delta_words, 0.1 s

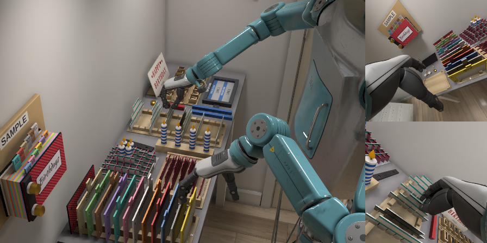R -13 928 1427, -13 99 4, -96 -14 25, 7, tips 14 36 125, 24 59 126, 6 58 125. L 87 749 777, 0 100 0, 100 0 0, 96, tips 15 12 123, 21 -106 124, 4 -106 125. Base. Camera 1016, 2 57 82, 100 -3 0

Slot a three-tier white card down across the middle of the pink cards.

R down 8 close 1t500500500i500500500m500500500 L right 0
